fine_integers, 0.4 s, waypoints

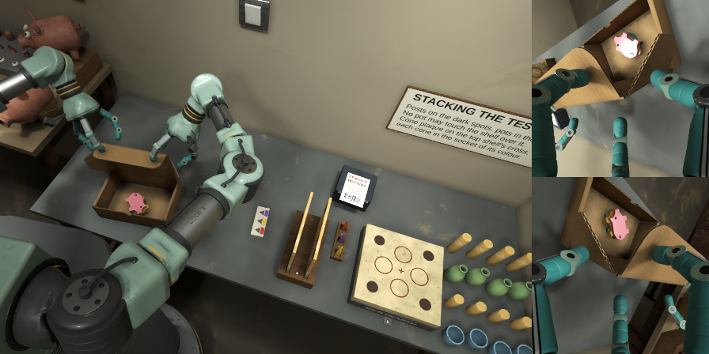R 527 -96 213, -39 47 -79, 13 88 46, 76, tips 0 -46 146, 40 23 147, -39 23 146. L 525 94 213, -38 -48 -79, -14 87 -47, 73, tips 0 45 146, 39 -22 147, -38 -22 146. Base. Camera -16 -445 1034, 54 6 -84, 19 -98 6
52720,-9645,21259,-382,-26338,-6903,7561,0,-4614,14627,3967,2299,14660,-3937,2266,14650,52531,9418,21323,563,-26395,6989,7340,0,4501,14643,3895,-2245,14662,-3826,-2198,14643,0,0,0

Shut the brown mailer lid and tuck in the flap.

51888,-9755,20523,41,-28384,-4989,4030,0,-2797,14293,1785,1025,14064,-1749,1040,14055,51589,9425,20492,169,-28417,5009,2550,0,2200,14088,1099,-627,13718,-1012,-602,13692,16,-8,-2
